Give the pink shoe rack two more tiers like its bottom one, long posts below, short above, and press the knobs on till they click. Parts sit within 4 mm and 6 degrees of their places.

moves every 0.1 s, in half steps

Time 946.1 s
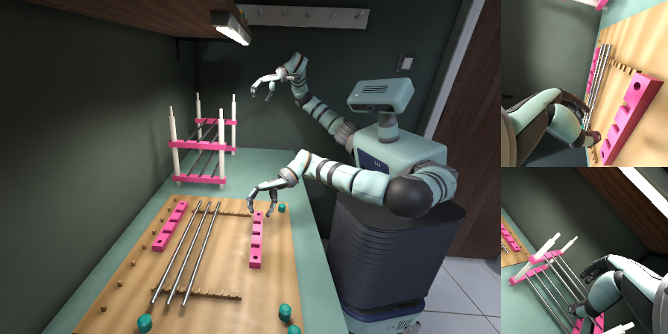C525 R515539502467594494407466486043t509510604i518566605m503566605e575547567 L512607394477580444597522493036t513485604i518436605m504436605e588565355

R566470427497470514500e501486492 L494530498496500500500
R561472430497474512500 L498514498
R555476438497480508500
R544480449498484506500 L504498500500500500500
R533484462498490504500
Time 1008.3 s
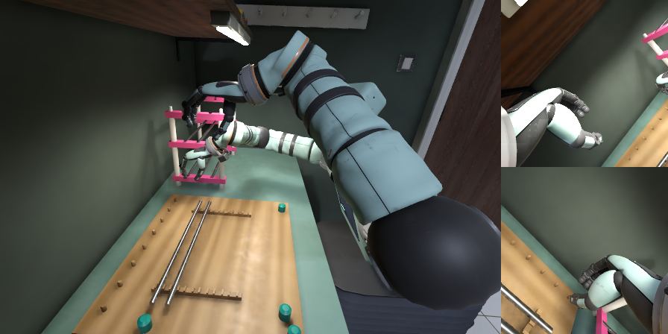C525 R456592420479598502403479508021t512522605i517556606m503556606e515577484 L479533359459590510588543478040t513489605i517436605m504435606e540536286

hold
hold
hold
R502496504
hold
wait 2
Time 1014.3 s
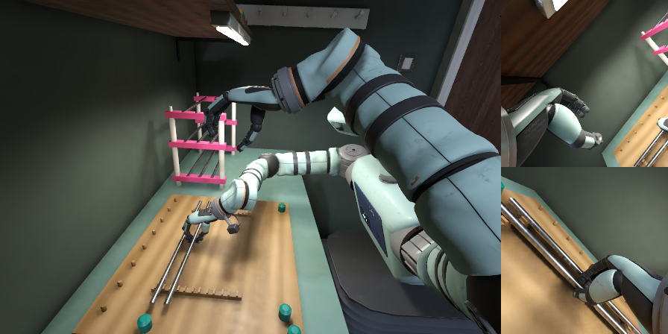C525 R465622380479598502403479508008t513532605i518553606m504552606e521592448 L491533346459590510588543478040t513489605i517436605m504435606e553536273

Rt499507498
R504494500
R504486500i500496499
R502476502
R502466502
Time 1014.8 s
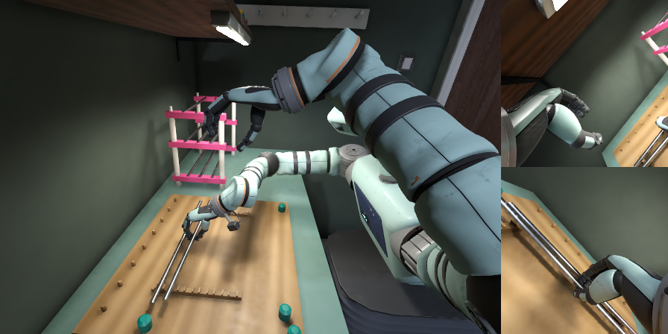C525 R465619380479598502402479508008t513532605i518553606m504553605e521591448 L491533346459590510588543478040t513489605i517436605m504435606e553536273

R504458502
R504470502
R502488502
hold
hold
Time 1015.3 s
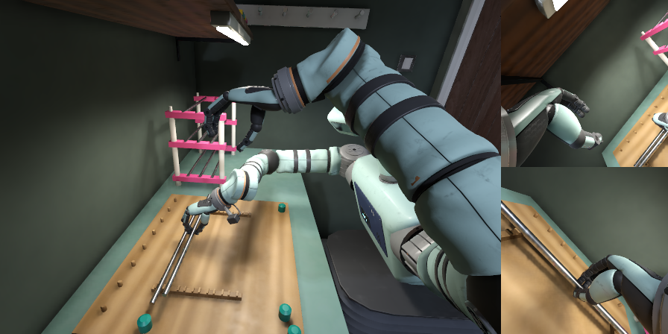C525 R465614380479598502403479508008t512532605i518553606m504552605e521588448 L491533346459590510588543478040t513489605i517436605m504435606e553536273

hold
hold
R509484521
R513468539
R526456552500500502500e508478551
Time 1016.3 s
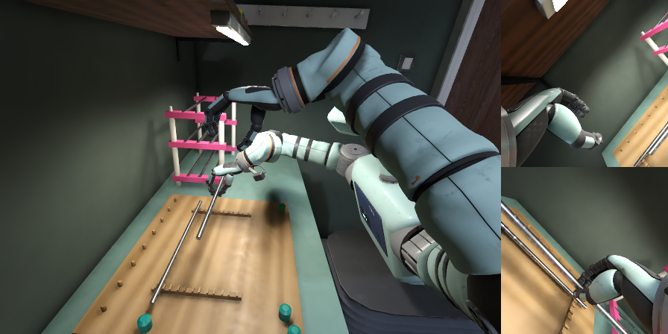C525 R479595401476597502403476508008t512532605i518553606m504552605e527576470 L492533346459590510588543478040t513489605i517436605m504435606e553536273

R558428562500500502500
R555426564500500502500
R549426566502500502500
R543424567502500502500
R535422571502500504500
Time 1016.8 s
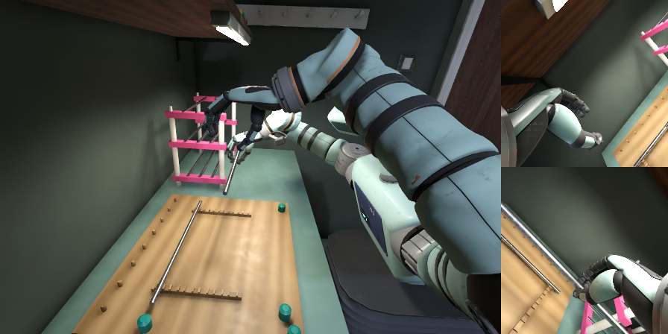C525 R494574421472596502404472507008t512532605i518553606m504552605e540563487 L492533346459590510588543478040t513489605i517436605m504435606e553536273

R525422574e551484548
R514424577500500502500e545494539
R504428581502500504500
R494430582502500506500
R486432583
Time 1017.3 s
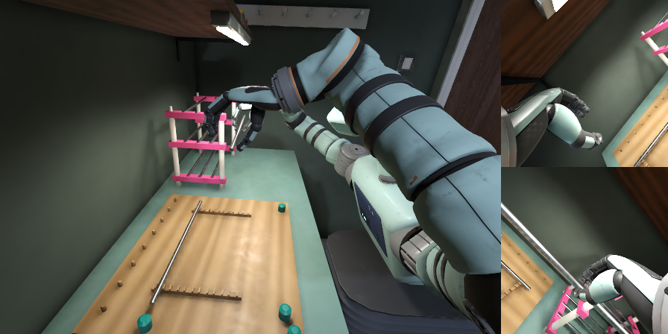C525 R494554443469595502405469506008t512532605i518553606m504552605e553560498 L492533346459590510588543478040t513489605i517436605m504435606e553536273

R478438585502502504500
R470444586502502506500
R464452586502500506500
R461456587e490514499
R459462589502500504500e482514497
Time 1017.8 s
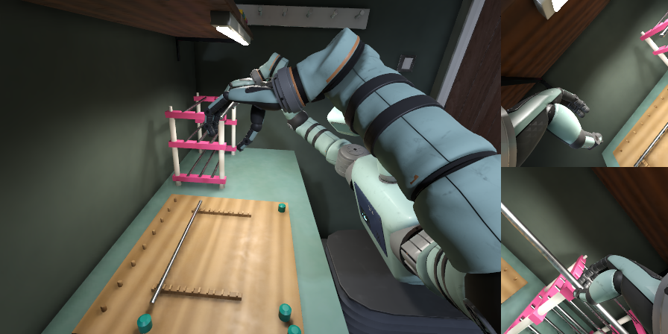C525 R484540468466594502406466506008t512532605i518553606m504552605e557561501 L492533346458590510588543478040t513489605i517436605m504435606e553536273

R455468589502502506500e481514491
R453476589502502506500
R451482589502500506500
R449490589
R449496591502502504500
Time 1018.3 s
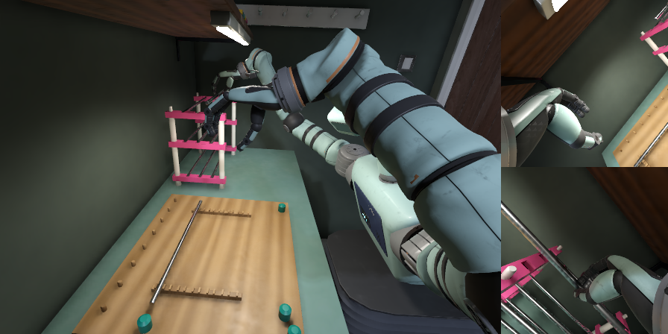C525 R470536493462593502408462506008t512532605i518553606m504552605e552563498 L492533346459590510588543478040t513489605i517436605m504435606e553536273

R449500591504502506500
R451506587
R459510573
R466514558
R477514536502502504500
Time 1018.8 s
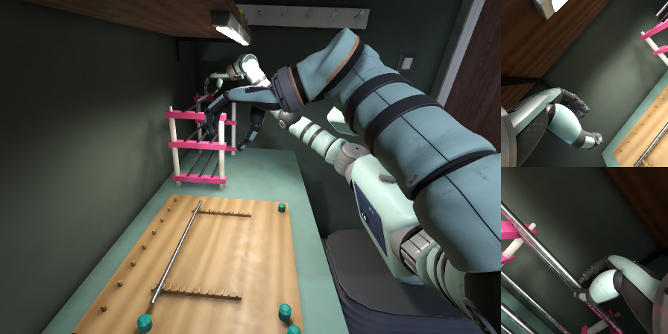C525 R458540514460592502408460506008t512532605i518553606m504552605e546558491 L491533346459590510588543478040t513489605i517436605m504435606e553536273

R486514521
R495506510
hold
hold
hold
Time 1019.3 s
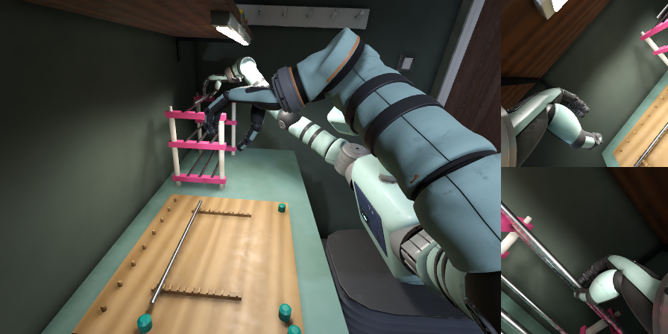C525 R456541517459591503409459506008t512532605i518553606m504552605e545558490 L492533346459590510588543478040t513489605i517436605m504435606e553536273

L502498498
hold
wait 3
R504498494
R505498492
hold
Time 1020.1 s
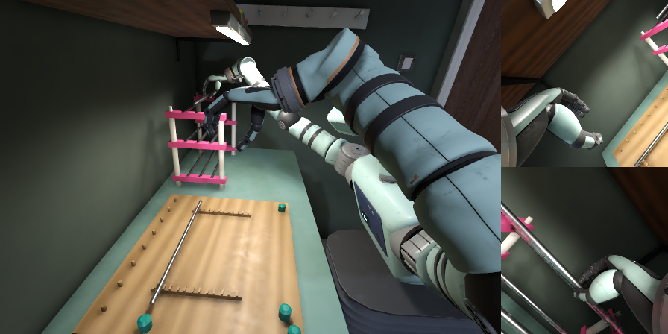C525 R456542516459591503409459506008t512532605i518553606m504552605e545558491 L491533346459590510588543478040t513489605i517436605m504435606e553536273

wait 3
R504496498
hold
hold
R504502496
R504510496
R504518498500498500500
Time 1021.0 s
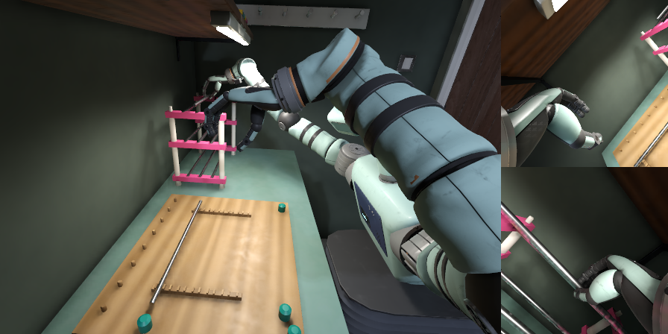C525 R456543516459591503409459506008t512532605i518553606m504552605e545560492 L491533346459590510588543478040t513489605i517436605m504435606e553536273

R504522498
R502516498
R502508498
R504508496
R504510496
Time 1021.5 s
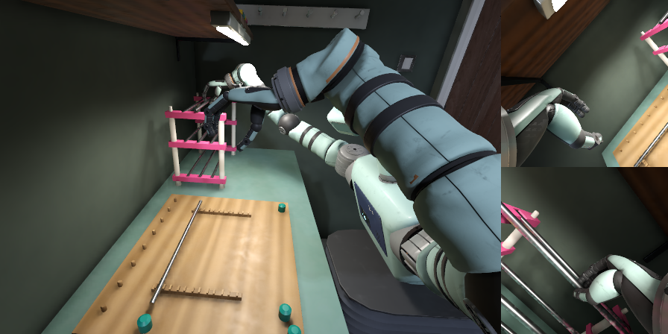C525 R456548516459591503409459505008t512532605i518553606m504552605e547565495 L491533346459590510588543478040t513489605i517436605m504435606e553536273

R504508498
R504506498
hold
hold
hold
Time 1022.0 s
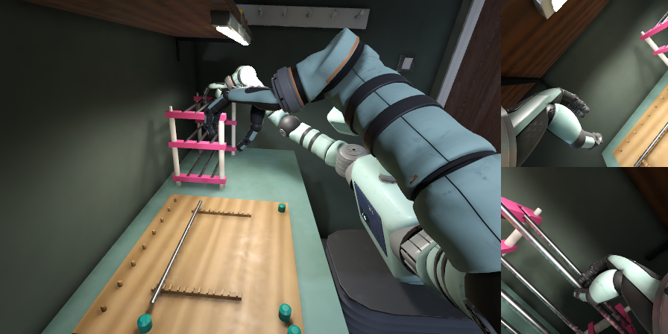C525 R456550516459591503409459505008t512532605i518553606m504552605e547567496 L491533346459590510588543478040t513489605i517436605m504435606e553536273

hold
hold
R502502498
R502508498
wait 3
Rt499498500i500502500m500502500
Rt500499499
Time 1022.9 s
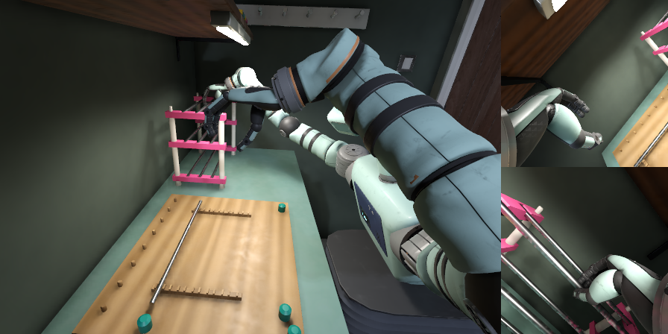C525 R456551516459591503409459505009t512531605i518553606m504553605e548568496 L491533346459590510588543478040t513489605i517436605m504435606e553536273

Rt501498500m500502500
Ri500502500m500502500
Rt500497500
Rt499497500
Rt498497500i500501500m500501500
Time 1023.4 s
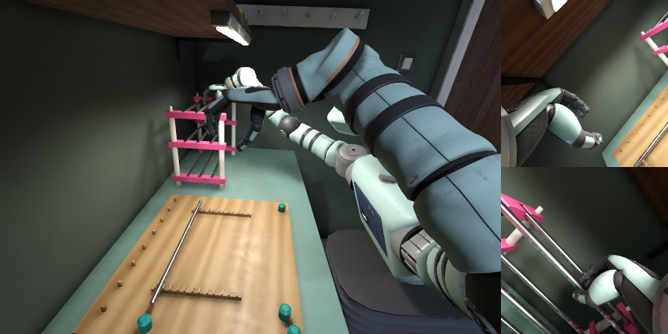C525 R456551516459591503409459505014t513529604i518556606m504556605e548568496 L491533346459590510588543478040t513489605i517436605m504435606e553536273

Rt498496500
Rt498496500
Rt499496500
Rt499496500
Rt499496500
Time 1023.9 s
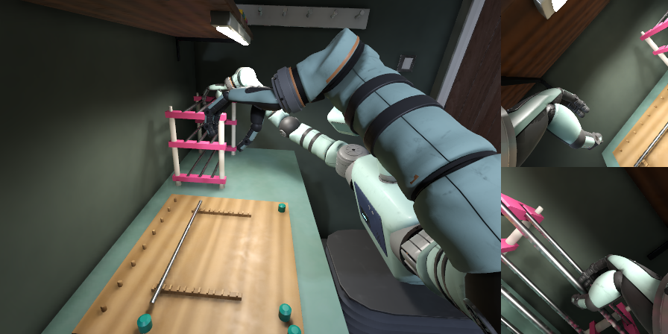C525 R456551516459591503409459505021t510522604i518556606m504556605e548568496 L491533346459590510588543478040t513489605i517436605m504435606e553536273

R504494498t502500500
R504482498
R502466494t502501500
R502456476
R503454454
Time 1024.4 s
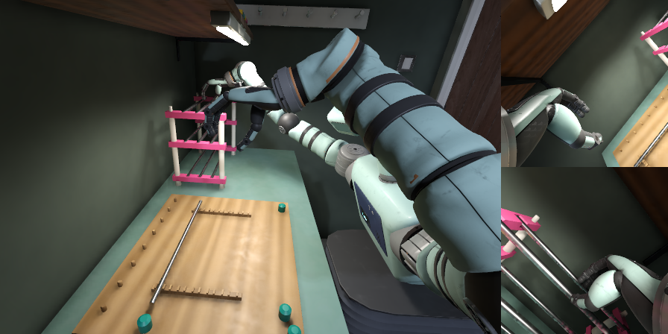C525 R456544513459591503409459505021t512522605i518556606m504556605e546563494 L491533346459590510588543478040t513489605i517436605m504435606e553536273

R503458428500500498500
R503466410500500496500
R501474400
R502480396500500498500
R504488398498500496500
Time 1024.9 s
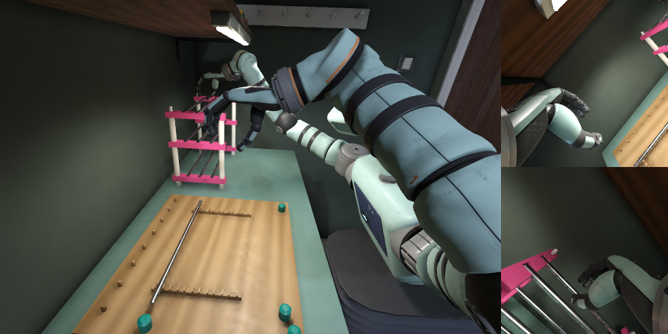C525 R456537487462592504408462506021t512522605i518556606m504556605e542562489 L491533346459590510588543478040t513489605i517436605m504435606e553536273

R504494398498500496500
R502500398498500496500
R502506398498500496500
R501514400498500496500
R501520400498500496500
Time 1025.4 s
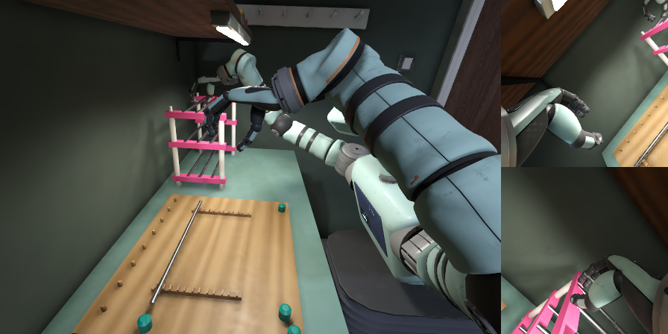C525 R457540459465594503406465507021t512522605i518556606m504556605e536562482 L491533346459590510588543478040t513489605i517436605m504435606e553536273

R501528404498498496500
R503536406498498494500
R503544410
R502550414500500496500
R502556418500500494500
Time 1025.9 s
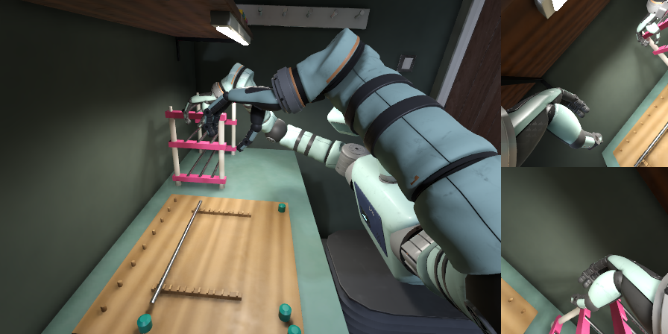C525 R457553433470595503405469507021t512522605i518556606m504556605e530566474 L491533346459590510588543478040t513489605i517436605m504435606e553536273

R502560420498500494500
R502562424498500496500
R501564428498500496500
R501568430498500496500
R503572430498500496500
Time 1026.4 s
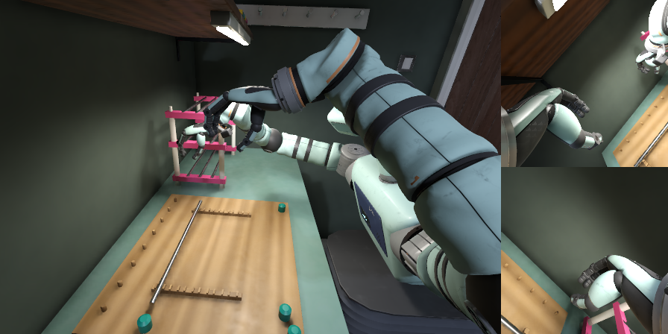C525 R457572412474596503404474507021t512522605i518556606m504556605e525573465 L491533346459590510588543478040t513489605i517436605m504435606e553536273

R503572432498500496500
R501572434498500496500
R501572434498500496500
R503574434
R503572434500498498500
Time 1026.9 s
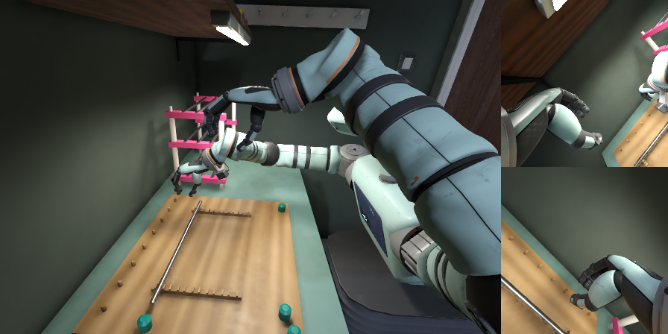C525 R457594393477597502403477508021t512522605i518556606m504556605e522583454 L491533346459590510588543478040t513489605i517436605m504435606e553536273

R503568434500498496500e494526451
R502556440
R504544452
R504534470498500500500
R503526488
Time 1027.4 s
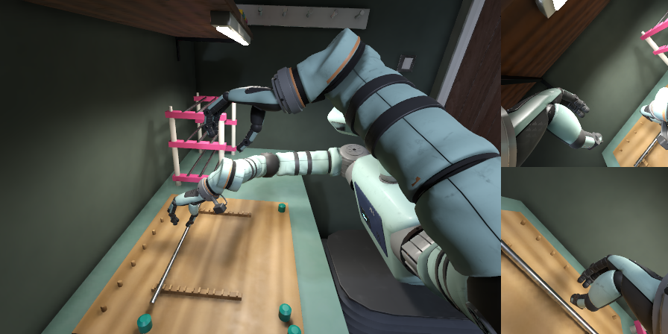C525 R457608380479598502402479507021t512522605i518556606m504556605e521589443 L491533345459590510588543478040t513489605i517436605m504435606e553536273

R502514498
hold
hold
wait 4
R502496506
hold
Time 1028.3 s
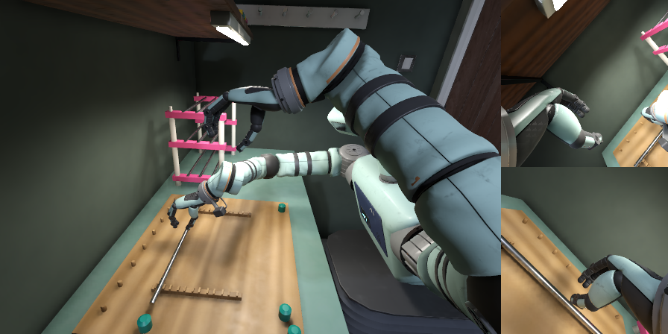C525 R457609380479598502402479507021t512522605i518556606m504556605e521590443 L491533346459590510588543478040t513489605i517436605m504435606e553536273

hold
R502512504
R502528504
R502538504500502500500
R502544504
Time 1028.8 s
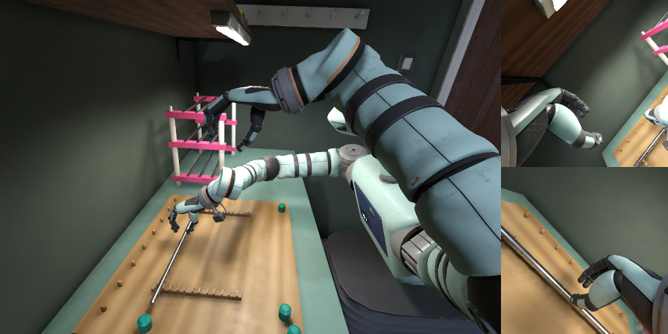C525 R457615381479598502403479508021t512522605i518556606m504556605e521594444 L491533346459590510588543478040t513489605i517436605m504435606e553536273

R502536504
R504524502
R504510500
hold
hold
hold
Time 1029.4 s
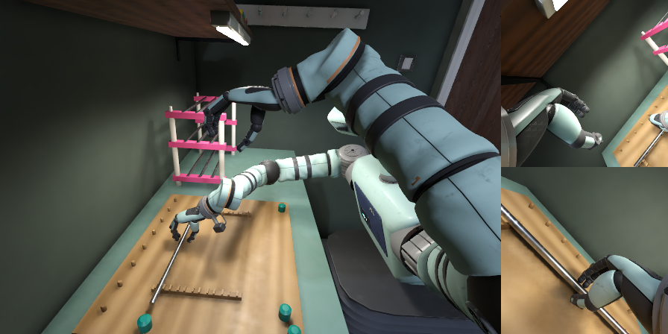C525 R457622381479598502403479508021t512522605i518556606m504556605e522597444 L491533346459590510588543478040t513489605i517436605m504435606e553536273

hold
Rt500503500i500498500m499498500
hold
Rt500503500i500498500m500498500
Rt500504500i500497500m500497500
Rt500504500m500497500
Rt501504500i500497500m500497500
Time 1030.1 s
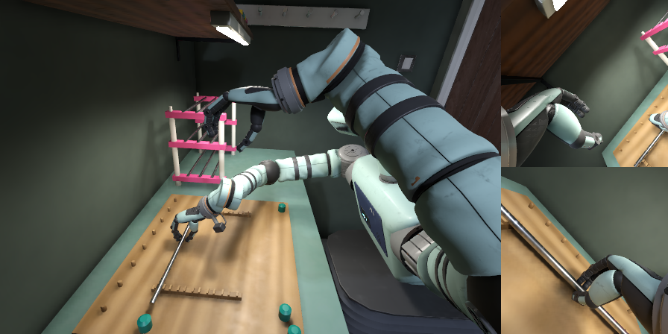C525 R457622381479598502403479508012t512528605i518553606m503552606e522597444 L491533346459590510588543478040t513489605i517436605m504435606e553536273

Rt501504500
Rt501505500
Rt500505499
Rt500507498m500499499
Rt500507498m500498499
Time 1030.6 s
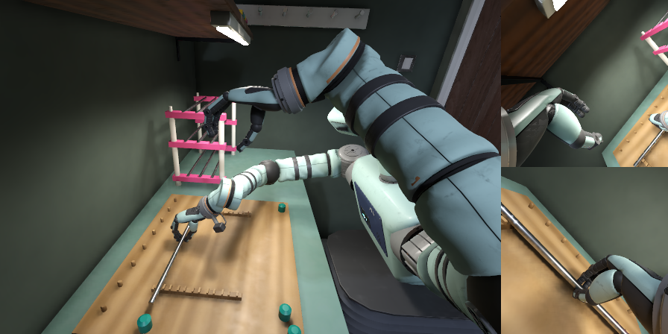C525 R457622381479598502403479508009t513531605i518552606m503552606e522597444 L491533346459590510588543478040t513489605i517436605m504435606e553536273

Rt500507498i501500500
R502494502t499507498m500496499
R502486502t499507498m500495498
R504476502i500499499
R504464502
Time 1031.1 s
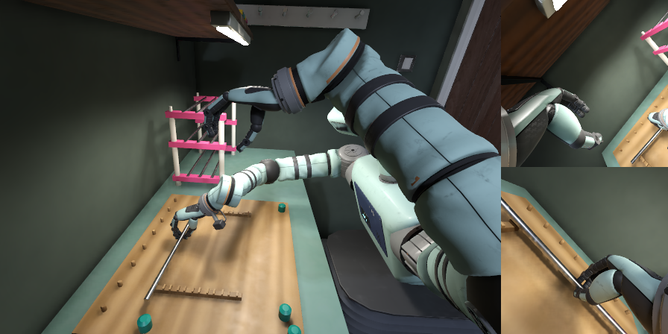C525 R457619381479598502403479508008t512532604i519554606m503552606e522596444 L491533346459590510588543478040t513489605i517436605m504435606e553536273

R502458502e494474496
R502470502
hold
hold
hold
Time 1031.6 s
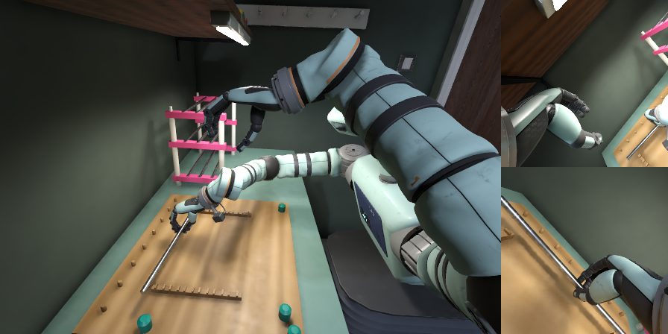C525 R456614381479598502403479508008t512532604i519554606m503552606e521593444 L491533346459590510588543478040t513489605i517436605m504435606e553536273

hold
R503478512
R504458524
R504438530502500502500
R502422528502498504500
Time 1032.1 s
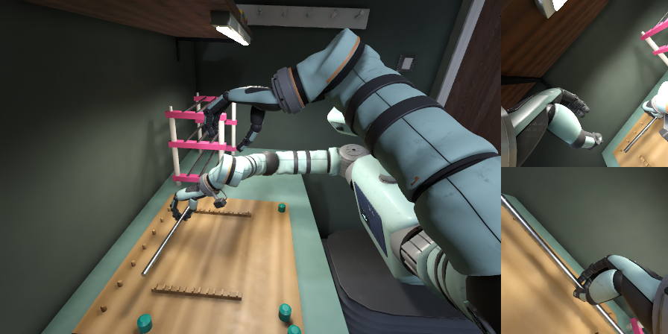C525 R456604386478598502403478508008t512532604i519554606m503552606e521589447 L491533346459590510588543478040t513489605i517436605m504435606e553536273

R502408526500498504500
R504402526500498506500
R504400528502498506500
R504400530502498506500
R504402532502498506500
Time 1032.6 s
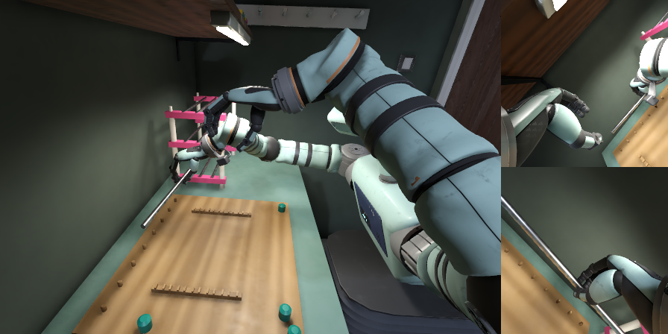C525 R456578393473596502404473505008t512532604i519554606m503552606e521577451 L491533346459590510588543478040t513489605i517436605m504435606e553536273

R504402532501498508500
R503402534501498508500
R503404538502498506500
R503406542501498508500
R505410546501498508500
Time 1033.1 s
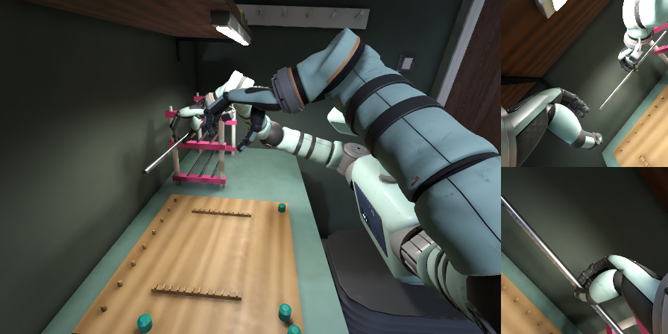C525 R456552404467594503406466503008t512532604i519554606m503552606e523564453 L491533346459590510588543478040t513489605i517436605m504435606e553536273

R504416556502498506500
R503426566502498506500
R502450580502500506500e519486545
R503474590502500506500
R503494590502498506500
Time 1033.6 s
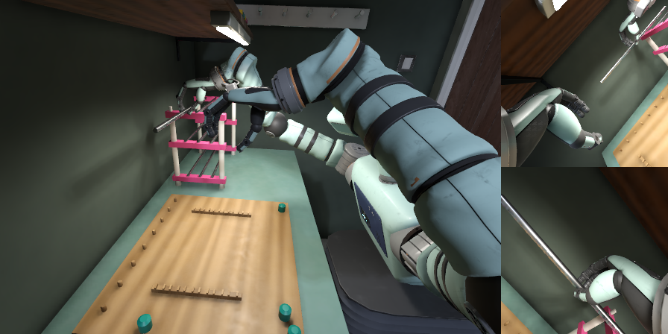C525 R456538422462592504408462501008t512532604i519554606m503552606e528557463 L491533346459590510588543478040t513489605i517436605m504435606e553536273

R502502580502498504500
R501496562502500502500
R503486544
R504488522500500502500
hold
